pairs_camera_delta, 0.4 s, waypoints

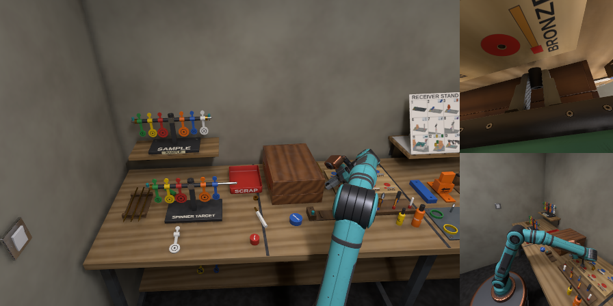R 493 163 1449, -68 59 43, -10 51 -85, 19. Base. Camera 939, -4 -86 -52

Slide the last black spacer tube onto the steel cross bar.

position x=-4 y=-87 z=-88 rotation rx=-6.4 ry=-0.6 rz=+17.2 grip=-18 | base forward=+0 left=+0 turn_left=+0.0
